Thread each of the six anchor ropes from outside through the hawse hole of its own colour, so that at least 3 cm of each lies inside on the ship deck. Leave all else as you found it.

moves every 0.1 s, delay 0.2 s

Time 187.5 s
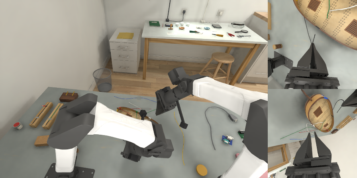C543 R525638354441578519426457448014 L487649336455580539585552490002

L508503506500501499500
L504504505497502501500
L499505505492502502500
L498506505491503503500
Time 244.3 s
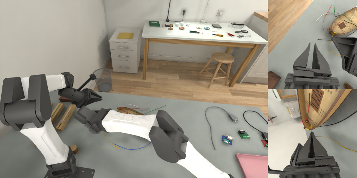C543 R471649369499561579501579439002 L452640384562576519535495406014

R511498500
hold
hold
R506496501499502500507
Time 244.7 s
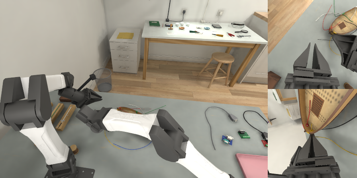C543 R473649369501562578502578438002 L452640384562576519535495406014

hold
hold
R505496501500502501500
R504496501
R500498499501502500500
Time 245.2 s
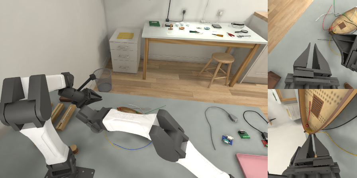C543 R473649369502563578502578437008 L452640384562576519535495406014

R497500497501501499500
R496495497501501498500
R497489499
R499488499
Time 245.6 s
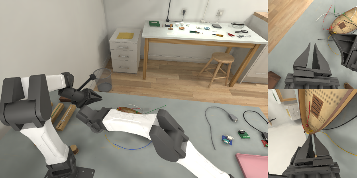C543 R473649368502563578502578437008 L452640384562576519535495406014

R501492497
hold
hold
hold
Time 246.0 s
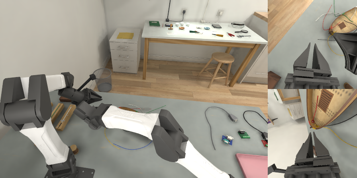C543 R471643369500561579500579439008 L452640384562576519535495406014

R503511496
hold
R501507498500501498509
R501496502498498503500
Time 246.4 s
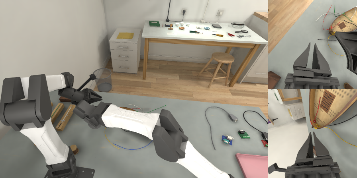C543 R472642368501562578501578438008 L452640384562576519535495406014

R501485507494494509500
R503483507488489514500
R503478505483484520500
R502470505480482525500
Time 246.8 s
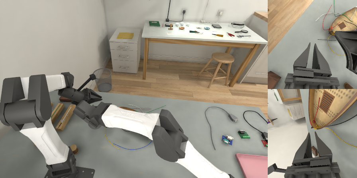C543 R473645368500566575502575434017 L452640384562576519535495406014

R504471504478480526500
R510476499476479522500
R517480494474479519500
R520482492475479517500
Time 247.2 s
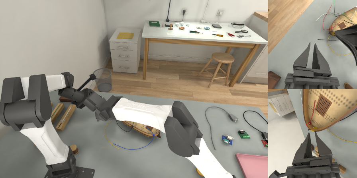C543 R474644368473579555499557418017 L452640384562576519535495406014

R518487490474479517500
R508503487473478516500
R500516484473478514500
R497518483476481512500
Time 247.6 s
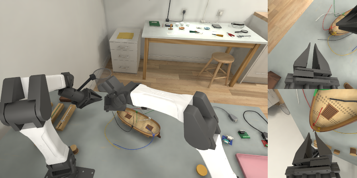C543 R480640371456581537502543410017 L452640384562576519535495406014

R496515484481485510500
R494512486486488507500
hold
R495507492494494502500
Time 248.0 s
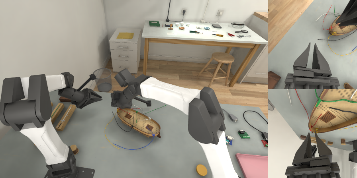C543 R481643369442580514512525404017 L452640384562576519535495406014

hold
hold
R498514498498500499500
R497521498499502498500
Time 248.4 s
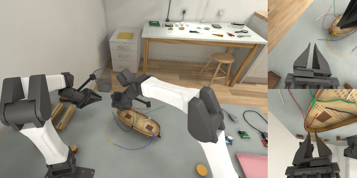C543 R480643367440579510514523404017 L452640384562576519535495406014

R495525497499503497500
R495529498
R494529498
R492527499
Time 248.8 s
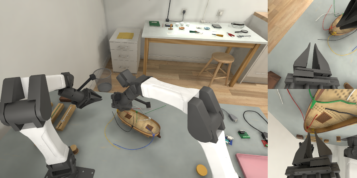C543 R479645366440580510514522403017 L452640384562576519535495406014

R493526501500502498500
R494524502
hold
hold
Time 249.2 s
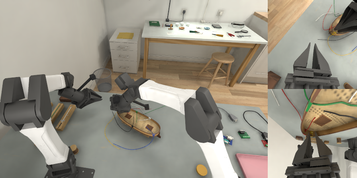C543 R478648366440580510513523404017 L452640384562576519535495406014

hold
hold
R499517499499502498497
R499518499499502497496
hold
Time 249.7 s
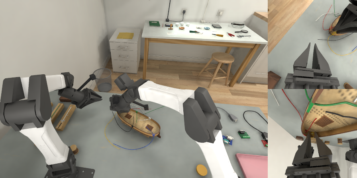C543 R477648367440579511513523404017 L452640384562576519535495406014

R499517499499501497497
hold
R499516499499501498497
R499516499
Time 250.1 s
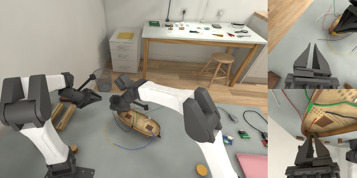C543 R477648367440579511513523404009 L452640384562576519535495406014

R499516499499501498497
hold
hold
R499513499
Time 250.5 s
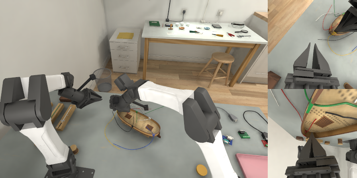C543 R477648367440579511513523404000 L452640384562576519535495406014

R500499500501502500500
R502484500503502502500
R507479495504502503500
R512478490
R517478484504502503500
R517479484
R516484483
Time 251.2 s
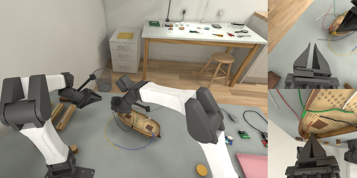C543 R482647363441580511513522403000 L452640384562576519535495406014

R515490483
R512493486
R507493490504502503514
R502487495504502503500
